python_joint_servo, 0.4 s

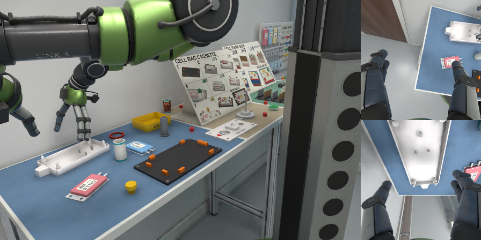R joints -16 18 66 -31 -50 -104, 659 -72 943, 23 25 -94, -77 64 -1, 125, tips 0 -71 145, 12 70 146, -12 70 146. L joints 19 32 60 49 -112 29, 671 271 1058, 41 -38 -83, -65 -76 3, 126, tips 0 75 145, 12 -74 147, -12 -74 147. Torso joints 826. Base. Camera 363 730 1248, -7 -94 -34, -100 9 -5
right.servo_j([-0.281, 0.318, 1.158, -0.542, -0.868, -1.811])
right.gripper.move(0.125)
right.move_thumb(0.000, -0.071, 0.145)
right.move_index(0.012, 0.070, 0.146)
right.move_middle(-0.012, 0.070, 0.146)
left.servo_j([0.335, 0.560, 1.041, 0.860, -1.955, 0.503])
left.gripper.move(0.126)
left.move_thumb(0.000, 0.075, 0.145)
left.move_index(0.012, -0.074, 0.147)
left.move_middle(-0.012, -0.074, 0.147)
torso.move(0.826)
base.move(0.000, 0.000, 0.000)

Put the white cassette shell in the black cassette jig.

right.servo_j([-0.278, 0.328, 1.114, -0.543, -0.841, -1.798])
right.gripper.move(0.124)
left.servo_j([0.335, 0.560, 1.040, 0.860, -1.955, 0.503])
